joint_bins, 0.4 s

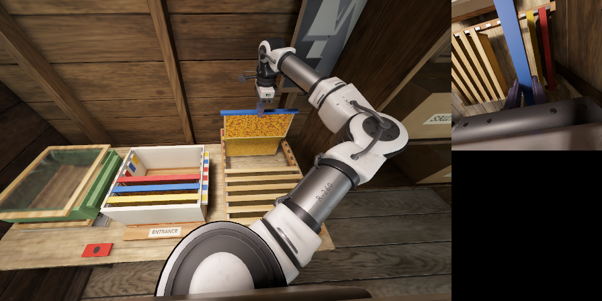R joints 61 105 -83 82 -76 99 -66, 778 -175 358, 0 0 -100, 100 -1 0, 21. Torso joints 683. Base. Camera 248 -4 732, 65 -4 -76, -5 -100 0

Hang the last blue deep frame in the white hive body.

120 142 141 146 145 136 160 1 128 128 128 128
